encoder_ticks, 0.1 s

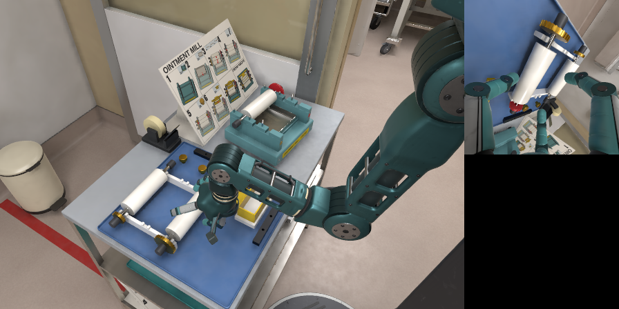R joints -51 4 109 1 -111 16, 356 305 106, 53 39 -75, 62 42 66, 87, tips 0 -52 152, 45 26 152, -45 26 152. Torso joints 780. Base. Camera -151 412 825, 64 -27 -72, -39 -92 0
1467,2095,3285,2056,782,2231,87,0,-52,152,45,26,152,-45,26,152,780,0,0,2048

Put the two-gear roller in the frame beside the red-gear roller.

1458,2090,3284,2045,784,2222,88,0,-52,152,45,26,152,-45,26,152,780,0,0,2048
